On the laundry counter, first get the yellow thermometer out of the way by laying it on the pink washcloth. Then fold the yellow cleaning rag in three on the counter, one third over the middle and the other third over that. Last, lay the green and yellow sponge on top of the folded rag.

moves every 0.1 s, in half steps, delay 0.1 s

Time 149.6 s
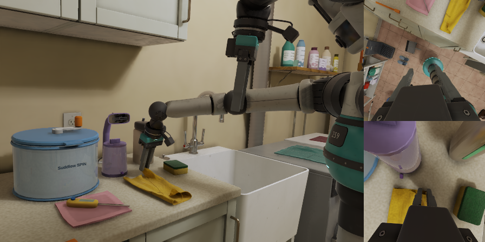C508 R467580502476594523570500571012e548513491 L532512400491600502531501595059e547463333

R473508473505500506500
R476510478506500505500
R481510482505500504500
R484510484
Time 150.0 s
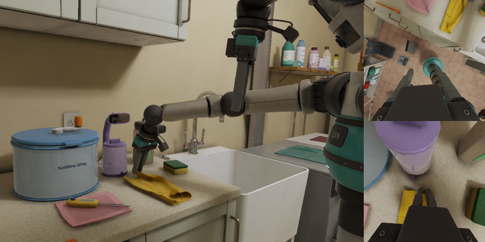C508 R462581497472592528571500571012e545514485 L532512400491600502531501595059e547463333

R491506491
hold
hold
R500496503491500509500
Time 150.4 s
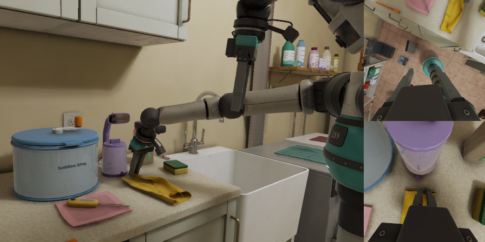C508 R460583494472592529571500571012e543515481 L532512400491600502531501595059e547463333

R504492505481500516500
R507488510476500520500
R509486509475498521500
R510486510475498521500
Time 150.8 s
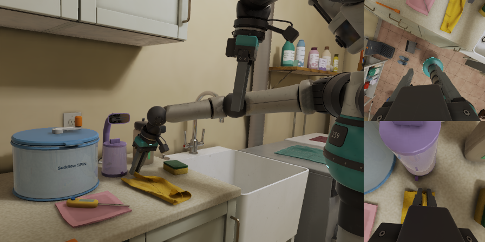C508 R460581496463591519570514570011e549515491 L532512400491600502531501595059e547463333

R511484513473498520500
R512486511474498518500e546500546
R509486509476498517500e540498536
R507490507481498513500
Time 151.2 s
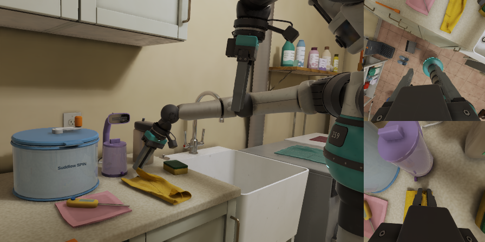C508 R462577498449586502565537566011e559516503 L532512400491600502531501595059e547463333

R505492506483498510500
R503496502
R500498500496500502500
hold
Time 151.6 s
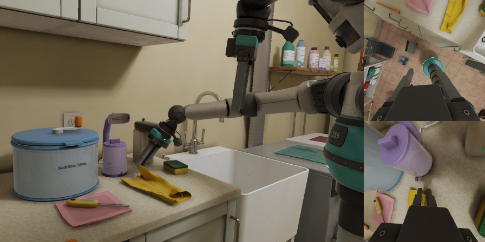C508 R464576499443582491561550562011e565516507 L532512400491600502531501595059e547463333

hold
L496508509
L490518517500500503495
L480534535
